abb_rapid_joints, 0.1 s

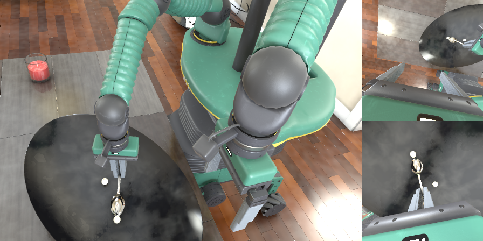R joints -26 65 33 68 -35 60 170, 452 174 78, -4 -4 -100, 95 -31 -3, 9. L joints 23 1 -22 111 1 68 -46, 304 442 342, 0 0 -100, 0 -100 0, 110. Torso joints 320. Camera 516 661 797, -30 -64 -71, -94 31 12
T_ROB_R: MoveAbsJ [-25.8,65.1,33.1,67.5,-35.0,60.3,169.9], vmax, fine, tool0;
T_ROB_R: g_MoveTo 8.7;
T_ROB_L: MoveAbsJ [23.4,1.5,-22.0,110.9,0.6,67.7,-45.6], vmax, fine, tool0;
T_ROB_L: g_MoveTo 110.0;
Set_torso [320.3];

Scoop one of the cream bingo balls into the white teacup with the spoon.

T_ROB_R: MoveAbsJ [-25.4,66.1,35.2,66.4,-37.1,61.9,170.9], vmax, fine, tool0;
T_ROB_R: g_MoveTo 0.8;
T_ROB_L: MoveAbsJ [23.4,1.5,-22.0,110.8,0.6,67.8,-45.6], vmax, fine, tool0;
